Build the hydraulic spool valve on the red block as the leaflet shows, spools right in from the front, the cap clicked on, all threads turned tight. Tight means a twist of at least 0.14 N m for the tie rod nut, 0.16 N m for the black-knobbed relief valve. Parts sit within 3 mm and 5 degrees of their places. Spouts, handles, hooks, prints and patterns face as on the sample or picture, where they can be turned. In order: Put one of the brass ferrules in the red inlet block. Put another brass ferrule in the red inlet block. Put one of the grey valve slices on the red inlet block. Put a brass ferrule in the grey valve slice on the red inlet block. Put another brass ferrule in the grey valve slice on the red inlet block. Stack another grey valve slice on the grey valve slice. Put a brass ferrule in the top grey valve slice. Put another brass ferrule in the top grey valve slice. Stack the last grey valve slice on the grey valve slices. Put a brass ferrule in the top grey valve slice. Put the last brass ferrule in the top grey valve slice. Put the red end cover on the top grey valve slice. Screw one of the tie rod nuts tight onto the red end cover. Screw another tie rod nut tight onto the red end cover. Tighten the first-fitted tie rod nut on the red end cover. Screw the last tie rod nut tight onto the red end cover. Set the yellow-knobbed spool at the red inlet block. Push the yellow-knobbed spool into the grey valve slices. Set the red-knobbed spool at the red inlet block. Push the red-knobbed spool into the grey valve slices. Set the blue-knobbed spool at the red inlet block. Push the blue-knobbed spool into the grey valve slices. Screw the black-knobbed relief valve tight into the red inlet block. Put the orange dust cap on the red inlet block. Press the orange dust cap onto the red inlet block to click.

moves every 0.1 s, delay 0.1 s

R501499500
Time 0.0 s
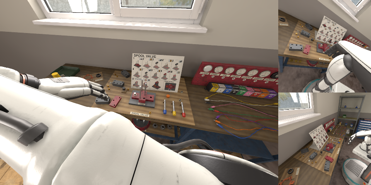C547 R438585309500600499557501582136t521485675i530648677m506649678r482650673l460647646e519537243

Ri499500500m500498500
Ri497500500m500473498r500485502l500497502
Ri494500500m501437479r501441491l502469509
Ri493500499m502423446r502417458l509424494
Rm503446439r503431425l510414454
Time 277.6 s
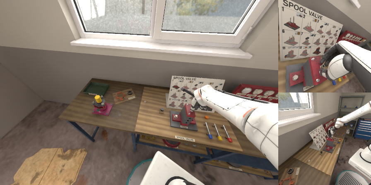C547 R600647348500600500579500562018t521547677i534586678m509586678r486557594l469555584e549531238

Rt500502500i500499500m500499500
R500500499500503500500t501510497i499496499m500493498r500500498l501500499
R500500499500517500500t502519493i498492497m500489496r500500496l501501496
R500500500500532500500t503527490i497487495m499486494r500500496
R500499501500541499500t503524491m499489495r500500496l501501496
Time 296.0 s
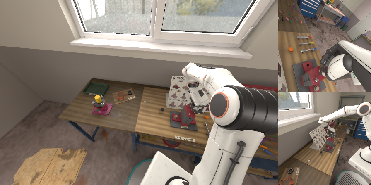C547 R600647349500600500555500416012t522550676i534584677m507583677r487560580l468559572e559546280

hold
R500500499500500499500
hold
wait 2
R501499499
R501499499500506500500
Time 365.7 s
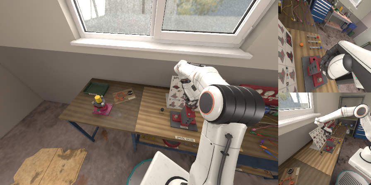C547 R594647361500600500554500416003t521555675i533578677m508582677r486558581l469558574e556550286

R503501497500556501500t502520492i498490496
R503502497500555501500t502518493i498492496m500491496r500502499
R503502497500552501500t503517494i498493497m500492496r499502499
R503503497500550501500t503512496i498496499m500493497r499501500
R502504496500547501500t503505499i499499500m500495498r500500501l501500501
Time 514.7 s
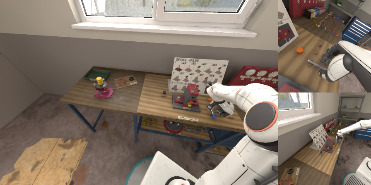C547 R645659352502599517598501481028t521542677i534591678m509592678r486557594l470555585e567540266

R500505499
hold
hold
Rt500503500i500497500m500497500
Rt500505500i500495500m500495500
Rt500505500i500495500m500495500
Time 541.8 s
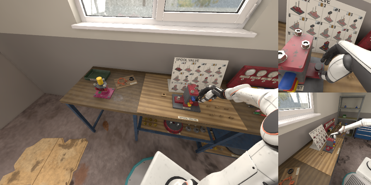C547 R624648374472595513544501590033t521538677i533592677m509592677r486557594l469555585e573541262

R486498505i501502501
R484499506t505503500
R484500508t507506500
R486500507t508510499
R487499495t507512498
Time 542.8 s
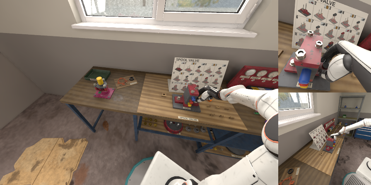C547 R616648371472595514544500590033t523542677i534593678m510600679r486557594l469555585e568538259

R513500491t499498500m499491498
R513500494m500493498
R514501506i498492498m500499499
R513501518i498491498m500502500
R503500517i499497499m500503501
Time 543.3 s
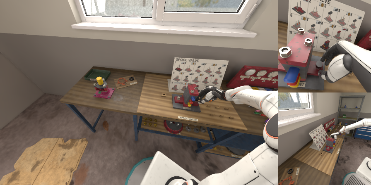C547 R623648372472595513544500590031t522539677i534593678m509591677r486557594l469555585e572539260

R492499508i500501500m500502501
R486498505
R484499506t505503500
R484500508t507506499
R486500507t508510499
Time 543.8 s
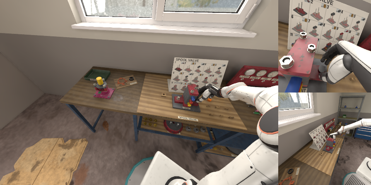C546 R619648376472595513544501590040t517532677i533593678m509593678r486557594l469555585e572541263

R487500495t506512498
R488498481t504511498
R496498480t500503500
R507499487t498498501
R512501491t497496501m500494498
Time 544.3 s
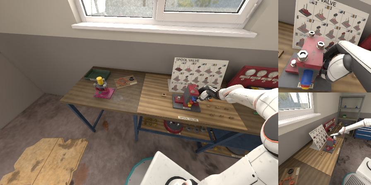C547 R615648372472595514544500590032t524543676i533593678m509600680r486557594l469555585e568538259

R513500491m500492497
R513499491i500499500m500492497
R513500492m500494498
R511501500i499493499m500499500
R508501507i498491499m500502501
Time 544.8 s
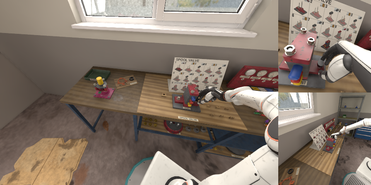C547 R621648369472595514544500590034t522540677i535599679m509591677r486557594l469555585e570539259

R504500506i498493499m500503501
R501499502i500499500
Ri501502500
hold
R500499500i500502500
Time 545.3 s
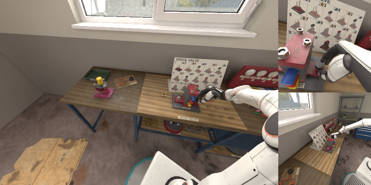C547 R623649371472595513544500590032t522540677i534592678m509594678r486557594l469555585e572540261

R503499505
R504499510
R498499509
R490499505
R486499505
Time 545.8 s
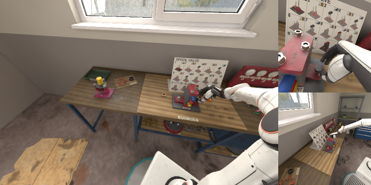C547 R623649375472595513544501590035t518537677i534594678m509594678r486557594l469555585e573541263

R485500507t505503500
R485500509t508506499
R486500507t508510499
R486500494t507513498
R488499480t503512498
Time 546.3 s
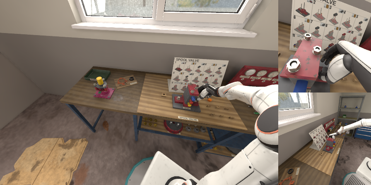C547 R616649377472595513544501590036t523537677i534594678m509594678r486557594l469555585e571540263

R497498480t499502500
R507499487t497497501
R512501491m499494498
R513500491t498497500m499492498
R513499491m499491498
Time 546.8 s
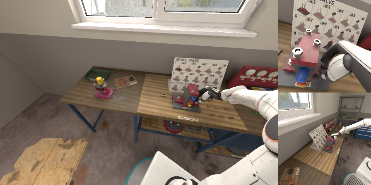C547 R617649370472595514544500590035t522540677i534596678m509598679r486557594l469555585e569538259

R513500494i499495499m500494498
R514501506i499492498m500499499
R513501518i498491498m500502500
R503500517i499497500m500503501
R492499508i500501501
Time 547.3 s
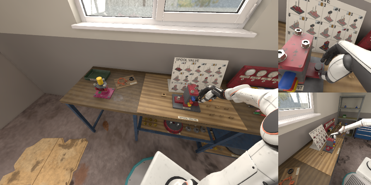C547 R624649374472595513544501590032t521538677i533592677m509592677r486557594l469555585e573541262

R486498504t502502500
R485499506t505503500
R485500509t507505500
R486500508t508509499
R486499495t507512499
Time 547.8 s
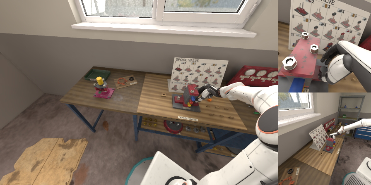C547 R618649377472595513544501590041t519531678i533593678m509593678r486557594l469555585e572541264

R487499481t504512498
R497498480t500503500
R507499487t498498500
R512501491t497496501
R512500491t498497500m500492498
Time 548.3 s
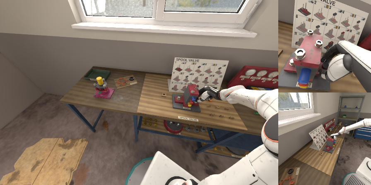C547 R616649371472595514544500590034t523541676i534593678m509599679r486557594l469555585e569538259

R513500491m500492498
R513500493i499496499m500494498
R514501506i499493498m500499499
R513501518i498492498m500502501
R503500517i499497499m500503501
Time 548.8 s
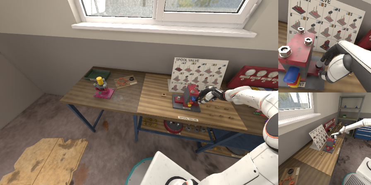C547 R623649372472595513544500590032t522539676i534593678m509591677r486557594l469555585e572540261

R492499508i500501500
R486498505
R484499506t504503500
R484500509t507506500
R486500508t508509499
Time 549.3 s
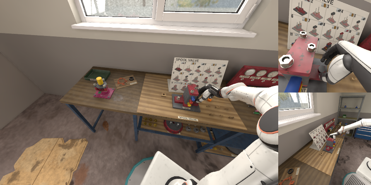C546 R619649376472595513543501590041t516532677i533593678m509593678r486557594l469555585e572541264

R486500495t507512499
R488498480t504512498
R497498479t500503499
R507499487t498498500
R512500491t497496501
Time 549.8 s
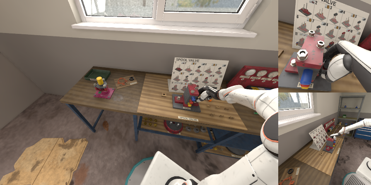C547 R615649372472595514544500590032t524543676i534594678m509600680r486557594l469555585e568538259

R513500491m499492498
R513500491m499492497
R513500494i499495500m500494498
R514501506i499492499m501500500
R512501518i499491499m500502501
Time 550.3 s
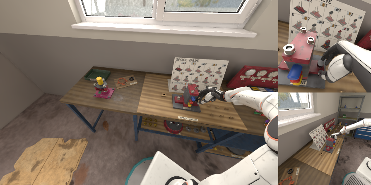C547 R622649369472595514544500590033t522539677i534597679m509591677r486557594l469555585e571539259

R502500517i499497499m500503501
R492499508i500501500
R487498505
R485499507
R484500509t507505499i500501500
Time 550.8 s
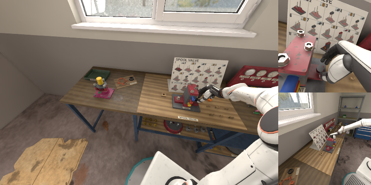C546 R621649376472595513544501590038t515534677i534593678m509594678r486557594l469555585e573541264

R485500507t509509499
R485500495t510513498
R487498481t506513498
R497498480t500504499
R507499487t497498501
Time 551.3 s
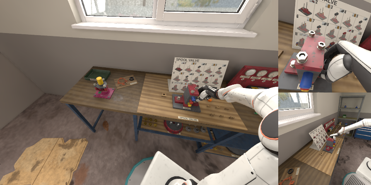C547 R614649373472595514544500590031t525543676i534593678m509598679r486557594l469555585e569539261

R512501491t496496501m500494498
R513500491m499492498
R513499491m499492498
R513500492m500494498
R512500500i498492499m500499500
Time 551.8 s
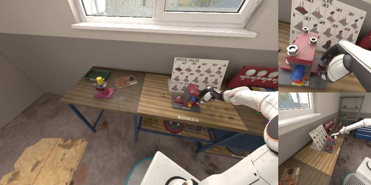C547 R620649369472595514544500590035t521540677i535600679m509592677r486557594l469555585e570539259

R508500507i498491498m500502500
R504500507i499493499m500503501
Ri501500500
hold
Ri500503500
R499499499501499500500t500499500i500503500m500501500
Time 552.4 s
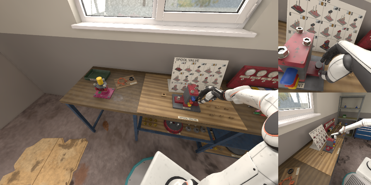C547 R623649371472595513544500590032t521540677i534592678m509594678r486557594l469555585e573540261

R497499500501493500500
R496499501500487501500t500499500
R496499502500484501500
R495500502500483501500
R495499502500482502500
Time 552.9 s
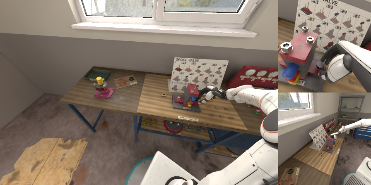C547 R621649372470595509529500596035t521539677i534595678m509594678r486557594l469555585e576542264

R495499503500483502500
R495499502501484502500
R495499502501485502500
R497500501500491501500
hold
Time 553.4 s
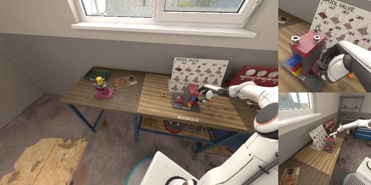C547 R618649373467594499497500600035t521539677i534595678m509594678r486557594l469555585e583548270

hold
Rt500503500i500498500m500497500
Rt500505500i500496500m500495500
Rt500505500i500496500m500495500
Rt500504500i500496500m500495500
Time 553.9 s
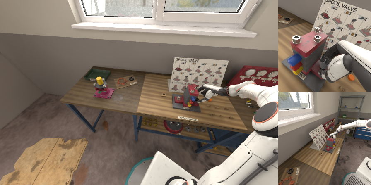C547 R618649373466594498495500600028t521542677i534592678m509591678r486557594l469555585e583549271

Rt500499500i500496500m500495500
Ri500496500m500499500
Ri500495500m500500499
Ri500495500
Rt500507498i499497499m500496498l501500499
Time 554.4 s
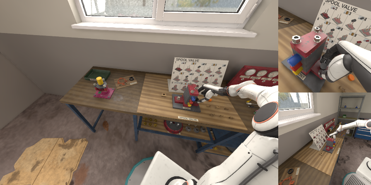C547 R618649373466594498495500600025t521541677i534587678m509589678r486557594l469555585e583549271

Rt502521494i498492497m500489496r500500496l501501497
R500499498t503532489i497486494m499484494l501501496
Rt503527491i498487495m499487495r500500496l501501496
Rt502526492m499487495r500500496l501501496
R500498499500503500500i498488496r500500496
R500498499500506500500r500501496l500501497
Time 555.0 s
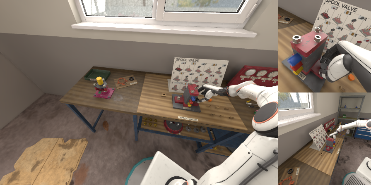C547 R618650373466594498495500600020t521545676i534585677m509587677r486557589l470557580e583549271

R500498498500509500500r500501496l500500497
R500498498500512500500t504527491i498487496m499485494r499501496l500501497
R500498498500515500500t504526491i498488496m499485494r499501496l500501497
R500498497501517500500t505529490i497487495m499484493r499501497l500501497
R500498497501518500500t506528490r500501497l500501497
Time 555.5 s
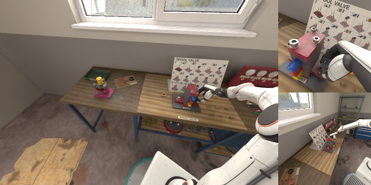C547 R618649373466594504514500599020t519545676i534585678m508588678r486558582l469558575e579545267

R500498498500518499500t507529490r500502498
R500498498500516499500t508532488i497485494m500482492
R500498498500514500500t508536487i497483494m499480491r499502499
R500498498500510500500t509536486
R500498499500507499500
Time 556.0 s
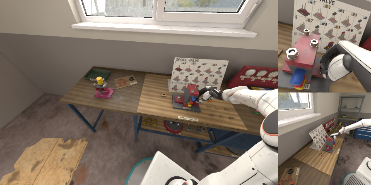C547 R618650373468594515543500590020t518546675i534585678m509588678r486560579l469559572e572540262

Rt511535486
hold
R501498499500501500500
hold
hold
R501498499501503500500t512535487i496483493m500479490
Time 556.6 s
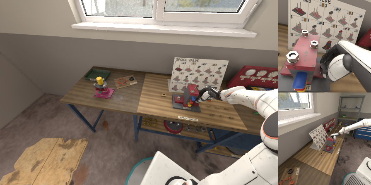C547 R618649373470594516548500588019t517546675i534585678m508588678r485561579l469560572e570539260

R501498499501507500500
R500498499500511500500
R500498498500514500500
R500498498500515500500t513535487
R500498498500515500500
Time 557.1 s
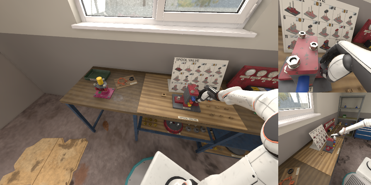C547 R618650373472594521560500580019t516546675i534585678m508588678r485561579l469560572e567538259

R501498498500512499500
R501498499500508499500t518534487m499476489
R502499499500505500500
R502499498t520535487
hold
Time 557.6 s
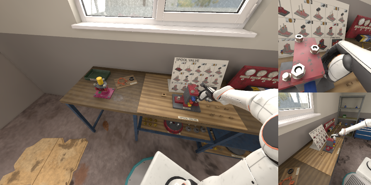C547 R617649373476594524572500569019t513547675i534584678m509589678r485561579l469560572e564536257

Rt521535487i496483493
Rt516527491i497487495m499482492
Rt506509498i499495499m500494498
Rt500499500i500501500m500501500
Rt500499500i500501500
Rt500499500i500502500m500502500
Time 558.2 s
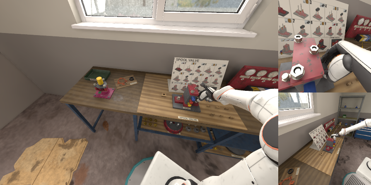C547 R618649373476594525573500569021t513545675i534585678m509589679r485561579l469560572e564536257

Rt500499500i500502500m500503500
Rt502496500i500507500m500506500r500499502l500499502
Rt505494501i500508500m500504500
Rt507496501i500505500r500497509l501497507
R499499499r500498506l501498504
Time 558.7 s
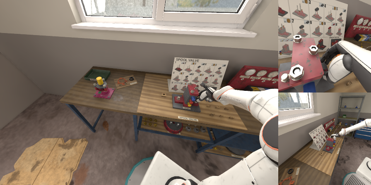C547 R618649373477594525573500568033t515540676i534593678m509595678r485560581l468559573e564536257

Rl501498508
Rm500499499r500500503
Rt501500500l501499506
Rr500500503l501500503
Rr500500503
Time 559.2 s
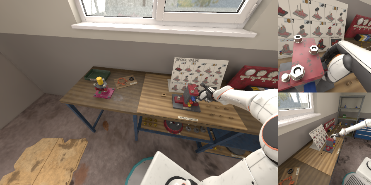C547 R618649373477594525573500568035t520538676i534594678m509594678r486558589l469556583e564536257

R501498499r500500503
R503493498
R505487498r500499502
R507482498
R511481499
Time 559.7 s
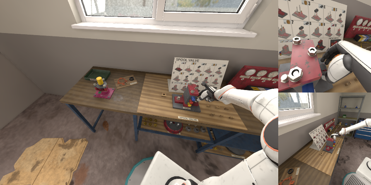C547 R619647373477594525573500568035t521538676i534594678m509594678r486557593l470556585e564536256

R519484502
R524490504
R521493504
R515495502
R508496500
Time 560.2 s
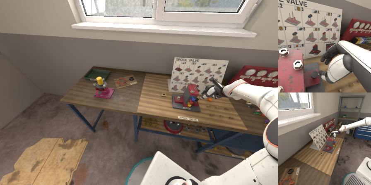C547 R628640374476594525573501568035t521538676i534594678m509594678r486557594l470556585e566537257

hold
hold
hold
Ri499501500
Rt500495502i499508502m500495497
Rt500479504i496526504m498478480
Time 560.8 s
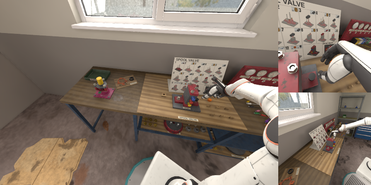C547 R631639375476594525573500568035t521538676i534594678m509594678r486557594l470556585e567537258

Rt500462502i493539501m498471457
Rt501459498i494542496m500476442
Rt501468495i492528494m502490453
Ri494513496m502497478
Rm501499492
